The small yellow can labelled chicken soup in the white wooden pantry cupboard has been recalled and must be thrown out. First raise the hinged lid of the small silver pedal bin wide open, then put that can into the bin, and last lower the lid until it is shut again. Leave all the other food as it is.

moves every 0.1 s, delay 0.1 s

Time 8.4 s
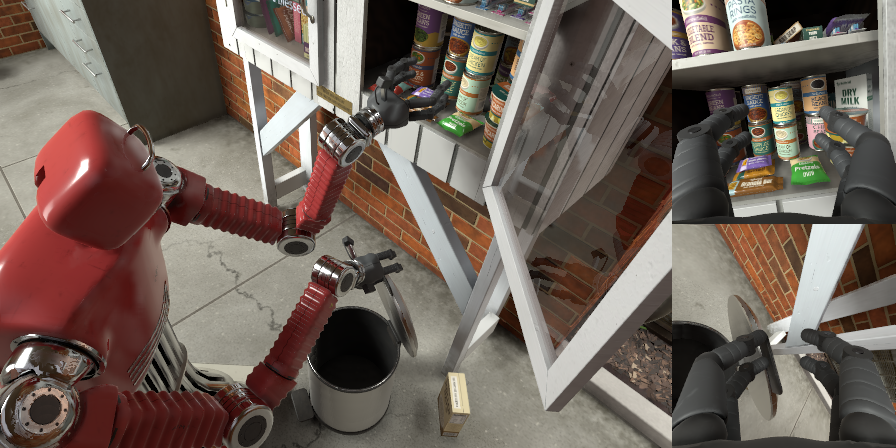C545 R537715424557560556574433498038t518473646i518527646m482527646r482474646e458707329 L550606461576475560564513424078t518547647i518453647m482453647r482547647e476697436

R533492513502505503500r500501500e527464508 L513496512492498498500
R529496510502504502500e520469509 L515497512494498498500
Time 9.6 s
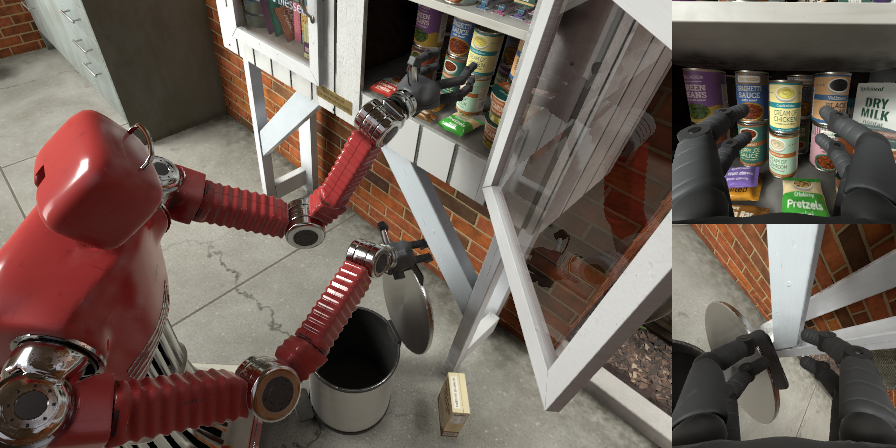C545 R552713429558561553576436490038t518473646i518527646m482527646r482473646e468690333 L564606474573481566567500426078t518547647i518453647m482453647r482547647e481688436

hold
R499498500 L498498499
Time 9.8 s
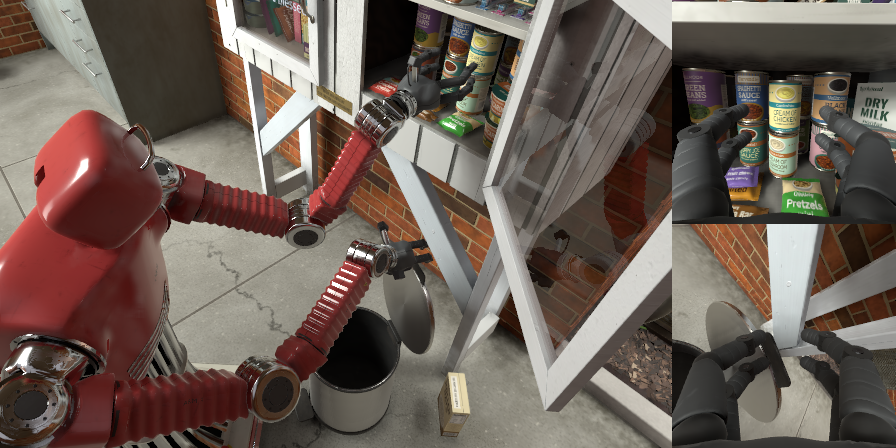C545 R552713429558561553576436490038t518473646i518527646m482527646r482473646e468690333 L564605474573481566567500426078t518547647i518453647m482453647r482547647e481688436

hold
hold
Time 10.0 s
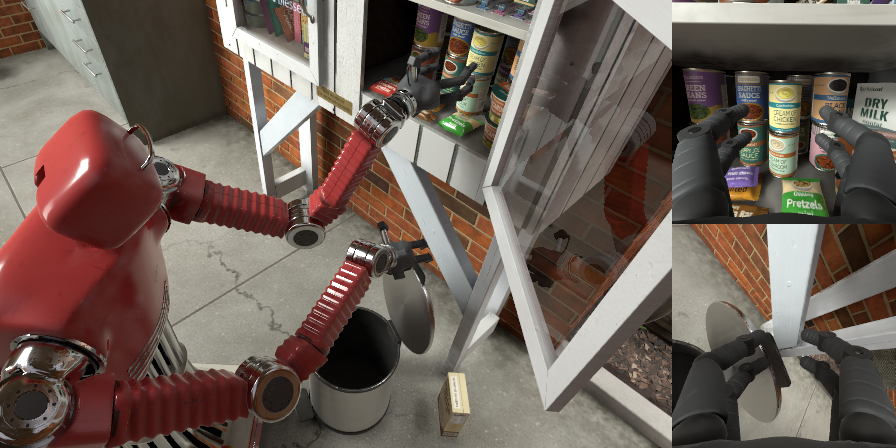C545 R552713429558561553576436490038t518473646i518527646m482527646r482473646e468690333 L564605473573481566567500426078t518547647i518453647m482453647r482547647e481688436

hold
L504498504
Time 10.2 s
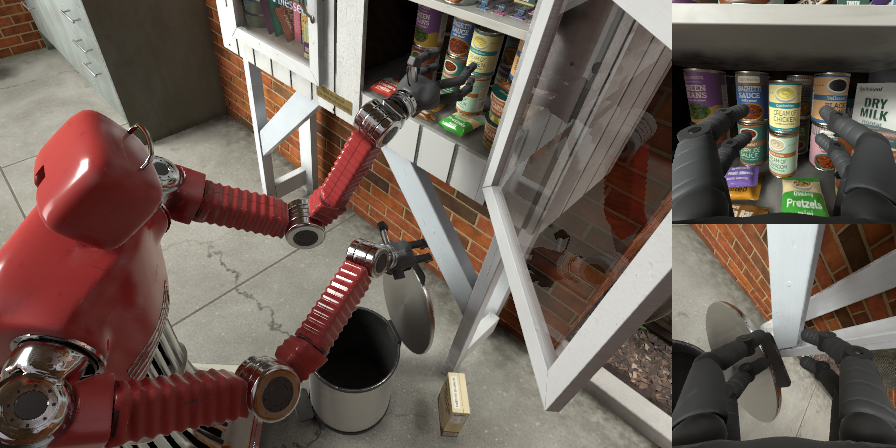C545 R552713429558561553576436490038t518473646i518527646m482527646r482473646e468690333 L564605473573481566567500426078t518547647i518453647m482453647r482547647e481688436

L509498509
L517498516
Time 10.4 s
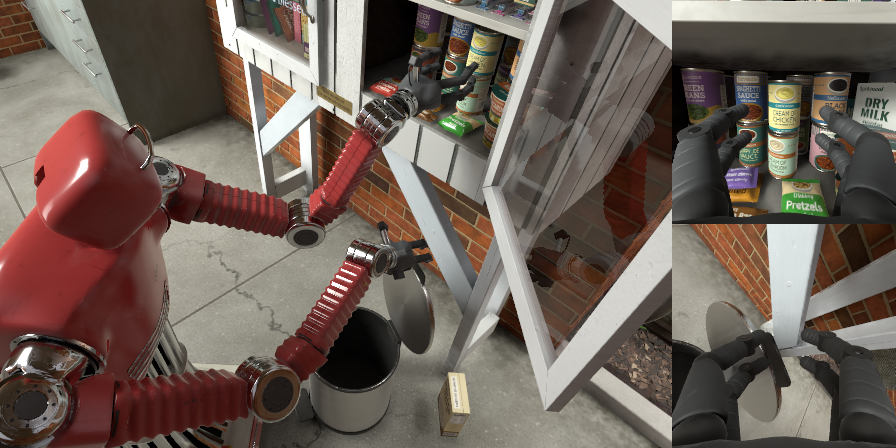C545 R552713429558561553576436490038t518473646i518527646m482527646r482473646e468690333 L566605475573481566567500426078t518547647i518453647m482453647r482547647e482687436

L523499521
L526499524
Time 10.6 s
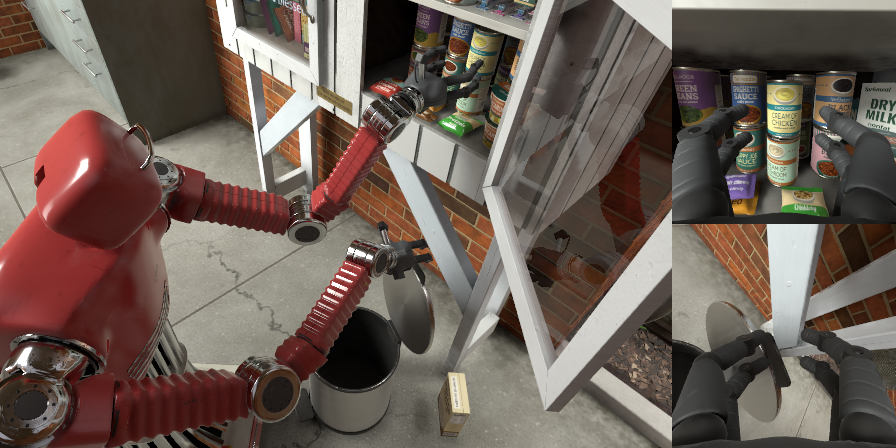C545 R552713429558561553576436490038t518473646i518527646m482527646r482473646e468690333 L570605478573481566567500426078t518547647i518453647m482453647r482547647e482686437

L525499524
L524499523
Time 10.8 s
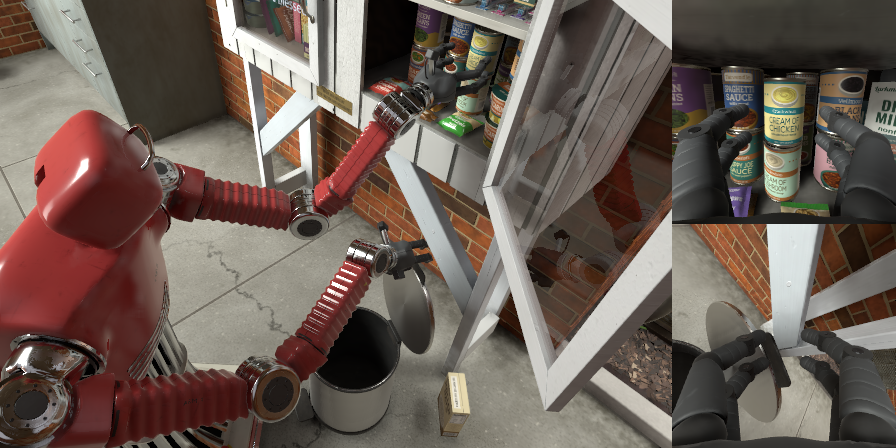C545 R552713429558561553576436490038t518473646i518527646m482527646r482473646e468690333 L575606483573481566567500426078t518547647i518453647m482453647r482547647e483683439

L521499520
L517498516e503487510
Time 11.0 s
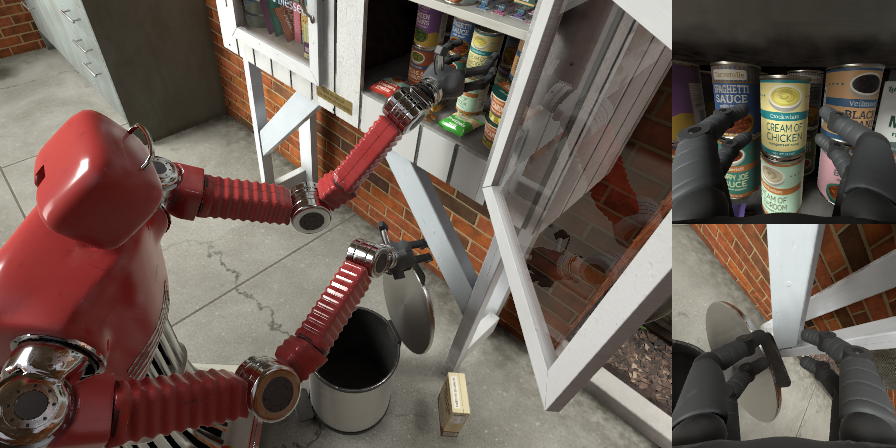C545 R552713429558561553576436490038t518473646i518527646m482527646r482473646e468690333 L582606489573481566567500426078t518547647i518453647m482453647r482547647e485678441

L511498511
L505498506
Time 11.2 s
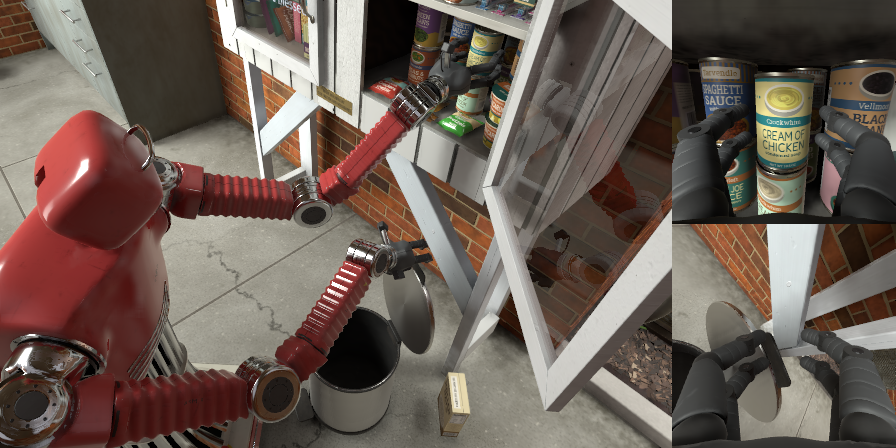C545 R552713429558561553576436490038t518473646i518527646m482527646r482473646e468691333 L585606491573481566567500426078t518547647i518453647m482453647r482547647e485675443

hold
hold
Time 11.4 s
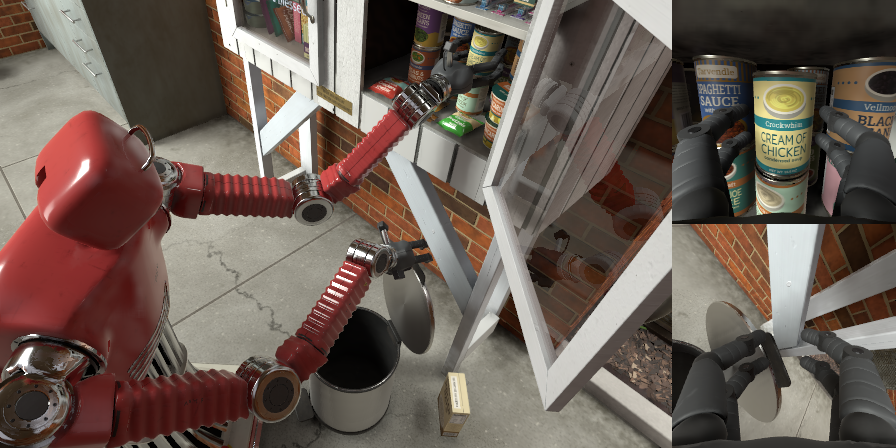C545 R552713429558561553576436490038t518473646i518527646m482527646r482473646e468691333 L585606491573481566567500426078t518547647i518453647m482453647r482547647e485675444

hold
Lt500499500i500501500m500501500r500499500
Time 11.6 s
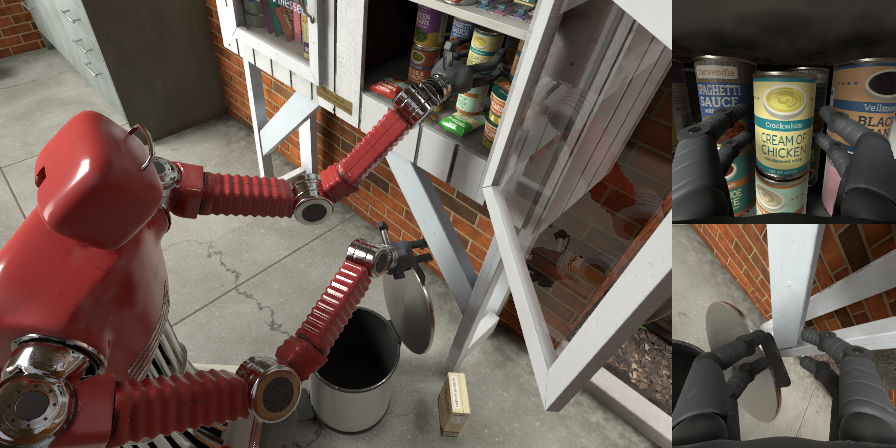C545 R552713429558561553576436490038t518473646i518527646m482527646r482473646e468691333 L585606492573481566567500426078t518547647i518453647m482453647r482547647e485675444

Lt500495500i500505500m500505500r500495500
hold
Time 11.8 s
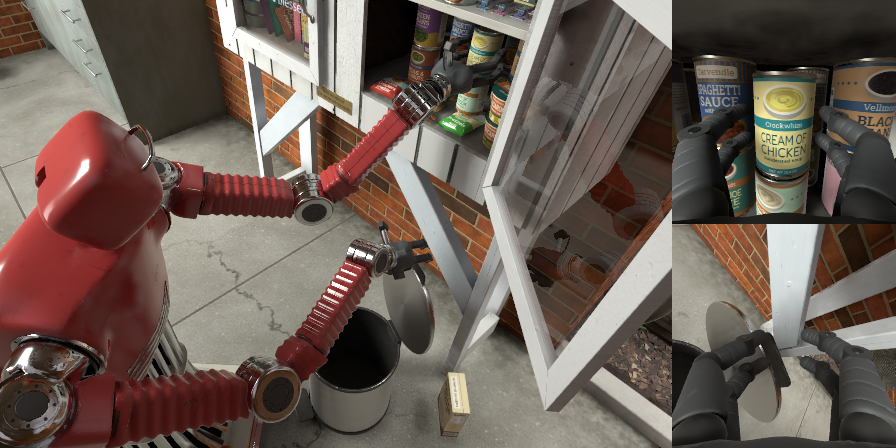C545 R552713429558561553576436490038t518473646i518527646m482527646r482473646e468691333 L585606492573481566567500426076t518546647i518454647m482454647r482546647e485675444

Li500505500m500505500r500495500
Lt500496500i500505500m500505500r500495500
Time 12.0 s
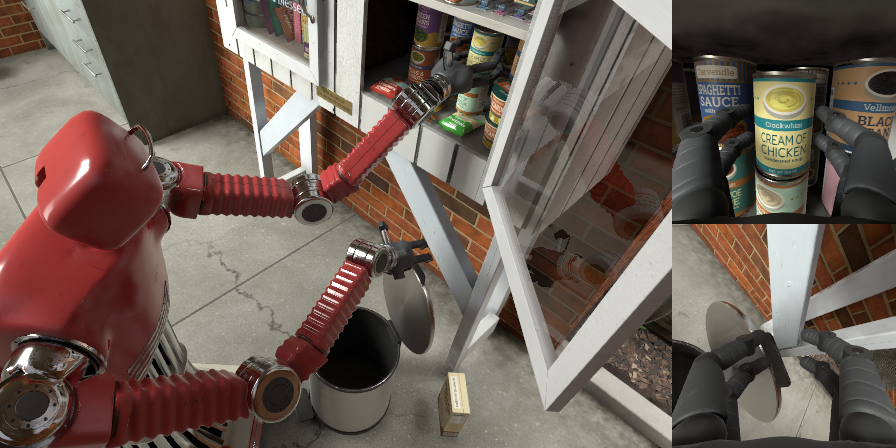C545 R552713429558561553576436490038t518473646i518527646m482527646r482473646e468691333 L585606491573481566567500426070t518543647i518457647m482457647r482543647e485675444

Lt500496500i500505500m500505500r500495500
Lt500496500i500505500m500505500r500495500
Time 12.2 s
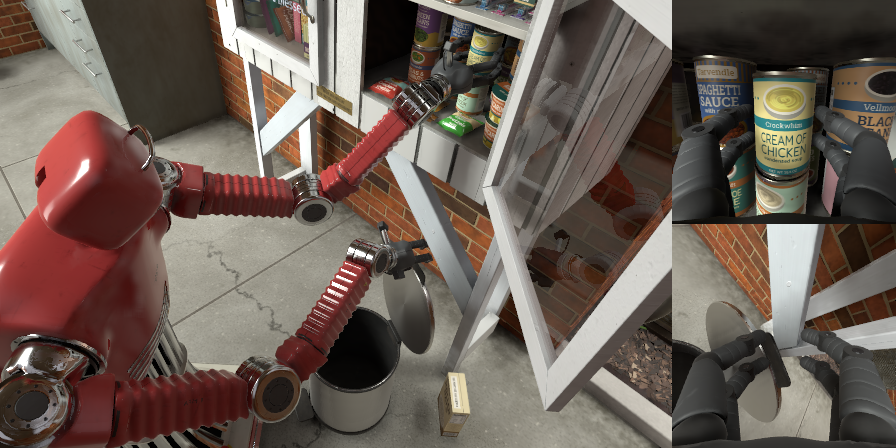C545 R552713429558561553576436490038t518473646i518527646m482527646r482473646e468691333 L585606491573481566567500426064t518540647i518460647m482460647r482540647e485675444

Lt500495500i500500499m500500499r500500499
Lt500494499i500508499m500508499r500492499
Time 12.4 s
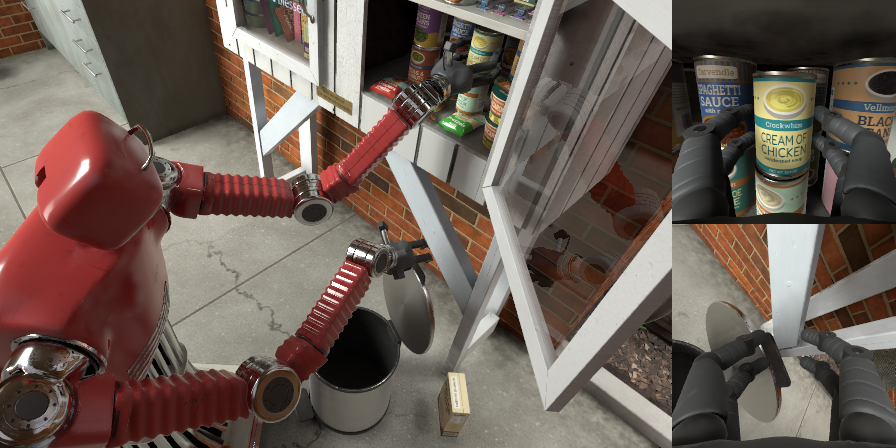C545 R552713429558561553576436490038t518473646i518527646m482527646r482473646e468691333 L585606491573481566567500426063t518539647i518460647m482460647r482540647e485675444

Lt500481496i500527494m500527494r500473494
Lt500470490i500544485m500544485r500456485
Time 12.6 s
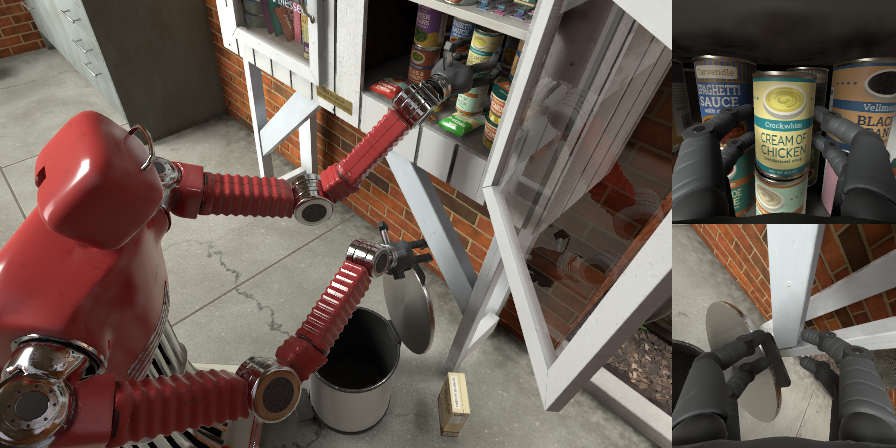C545 R552713429558561553576436490038t518473646i518527646m482527646r482473646e468691333 L585606491573481566567500426060t518538647i518461646m482461646r482538646e485675443

Lt500466488i500549481m500549481r500452481
hold
